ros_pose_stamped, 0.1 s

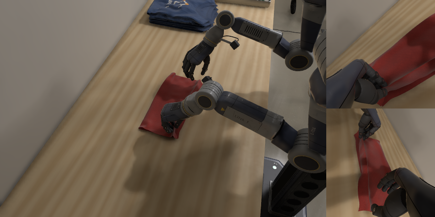R 410 -126 66, 0 -1 -100, 68 74 0, 38, tips 15 20 124, 21 73 126, 4 73 125, -12 74 122, -27 76 109. L 436 125 34, -1 0 -100, -100 4 1, 0, tips 15 -37 125, 22 -51 126, 3 -51 126, -13 -47 122, -27 -49 110. Base. Camera 280 662 778, 22 -61 -76, -95 -31 -3
right_pose: {position: {x: 0.4100, y: -0.1258, z: 0.0657}, orientation: {x: 0.364, y: 0.932, z: -0.002, w: 0.003}}
right_gripper: {position: 0.0378}
right_thumb: {thumb_x: 0.0153, thumb_y: 0.0204, thumb_z: 0.1242}
right_index: {index_x: 0.0208, index_y: 0.0731, index_z: 0.1256}
right_middle: {middle_x: 0.0039, middle_y: 0.0733, middle_z: 0.1252}
right_ring: {ring_x: -0.0124, ring_y: 0.0737, ring_z: 0.1216}
right_little: {little_x: -0.0271, little_y: 0.0760, little_z: 0.1091}
left_pose: {position: {x: 0.4363, y: 0.1250, z: 0.0341}, orientation: {x: 0.692, y: -0.722, z: -0.002, w: 0.003}}
left_gripper: {position: 0.0000}
left_thumb: {thumb_x: 0.0148, thumb_y: -0.0368, thumb_z: 0.1251}
left_index: {index_x: 0.0217, index_y: -0.0510, index_z: 0.1259}
left_middle: {middle_x: 0.0035, middle_y: -0.0509, middle_z: 0.1257}
left_ring: {ring_x: -0.0125, ring_y: -0.0471, ring_z: 0.1220}
left_little: {little_x: -0.0272, little_y: -0.0491, little_z: 0.1096}
base: {forward: 0.0000, left: 0.0000, turn_left: 0.000}

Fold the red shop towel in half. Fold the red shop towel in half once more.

right_pose: {position: {x: 0.4076, y: -0.1247, z: 0.0665}, orientation: {x: 0.298, y: 0.955, z: -0.001, w: 0.003}}
right_gripper: {position: 0.0381}
right_thumb: {thumb_x: 0.0153, thumb_y: 0.0205, thumb_z: 0.1242}
right_index: {index_x: 0.0207, index_y: 0.0739, index_z: 0.1254}
right_middle: {middle_x: 0.0040, middle_y: 0.0725, middle_z: 0.1251}
right_ring: {ring_x: -0.0124, ring_y: 0.0737, ring_z: 0.1212}
right_little: {little_x: -0.0271, little_y: 0.0760, little_z: 0.1090}
left_pose: {position: {x: 0.4363, y: 0.1252, z: 0.0340}, orientation: {x: 0.692, y: -0.722, z: -0.002, w: 0.003}}
left_thumb: {thumb_x: 0.0166, thumb_y: -0.0519, thumb_z: 0.1202}
left_index: {index_x: 0.0206, index_y: -0.0437, index_z: 0.1232}
left_middle: {middle_x: 0.0039, middle_y: -0.0470, middle_z: 0.1239}
left_ring: {ring_x: -0.0125, ring_y: -0.0470, ring_z: 0.1220}
left_little: {little_x: -0.0271, little_y: -0.0491, little_z: 0.1096}
